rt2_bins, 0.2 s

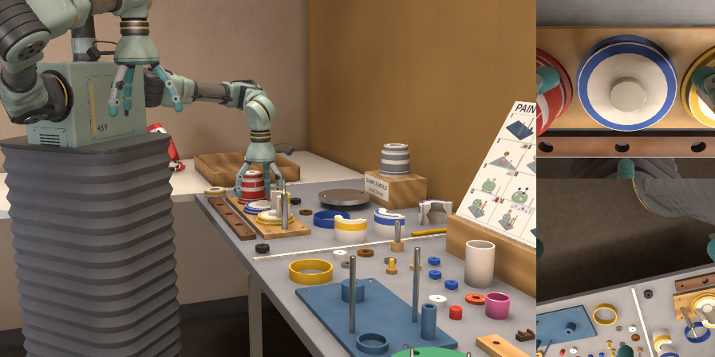R 341 -171 370, 0 0 -100, 0 100 0, 142, tips 0 -82 147, 71 41 147, -71 41 147. L 365 326 77, 0 0 -100, 96 -26 0, 122, tips 0 69 146, 60 -34 146, -60 -34 147. Base. Camera 1159 -1138 473, -46 86 -21, 89 46 -2

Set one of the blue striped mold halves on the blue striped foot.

0 128 128 128 128 128 128 0 128 128 128 128 128 128 128 128 128 128 128 129 128 128 128 36 128 128 128 128 128 128 128 128 128 128 128 128
